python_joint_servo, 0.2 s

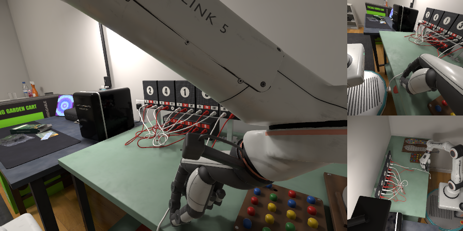R joints 54 15 111 -119 -100 104, 343 -231 798, -29 24 -93, 67 75 -2, 0, tips 32 72 170, 30 87 177, 8 62 105, -14 57 94, -30 55 84. Torso joints 328. Base. Camera 131 -386 1097, 77 58 -28, 59 -81 -6
arm.servo_j([0.946, 0.261, 1.945, -2.070, -1.743, 1.811])
arm.gripper.move(0.000)
arm.move_thumb(0.032, 0.072, 0.170)
arm.move_index(0.030, 0.087, 0.177)
arm.move_middle(0.008, 0.062, 0.105)
arm.move_ring(-0.014, 0.057, 0.094)
arm.move_little(-0.030, 0.055, 0.084)
torso.move(0.328)
base.move(0.000, 0.000, 0.000)

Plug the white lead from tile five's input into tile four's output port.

arm.servo_j([0.894, 0.243, 1.986, -2.086, -1.734, 1.802])
arm.move_thumb(0.031, 0.075, 0.170)
arm.move_index(0.029, 0.092, 0.178)
arm.move_ring(-0.014, 0.058, 0.094)
